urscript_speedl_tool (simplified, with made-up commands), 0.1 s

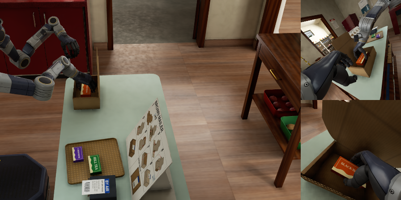R -324 1250 1743, 1 99 16, 99 -3 11, 51, tips 14 12 124, 21 78 125, 4 78 125, -13 78 121, -27 90 109. L -439 1141 1912, 23 89 -40, -66 44 61, 36, tips 15 -21 125, 21 -72 125, 4 -72 125, -13 -72 121, -28 -75 109. Base. Camera 2054, 2 60 80, 100 -4 0

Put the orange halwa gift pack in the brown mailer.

right: speedl(in_tool([-0.023, -0.001, 0.124, 0.00, 0.00, 0.00]), a=5)
right: rq_move(159)
right: set_thumb([0.000, 0.000, 0.000])
right: set_index([0.000, 0.000, 0.000])
right: set_middle([0.000, 0.000, 0.000])
right: set_ring([0.000, 0.000, 0.000])
right: set_little([0.000, 0.000, 0.000])
left: speedl(in_tool([-0.004, 0.010, -0.005, 0.00, 0.00, 0.00]), a=5)
left: rq_move(160)
left: set_thumb([0.000, 0.000, 0.000])
left: set_index([0.000, 0.000, 0.000])
left: set_middle([0.000, 0.000, 0.000])
left: set_ring([0.000, 0.000, 0.000])
left: set_little([0.000, 0.000, 0.000])
set_base([0.000, 0.000, 0.00])
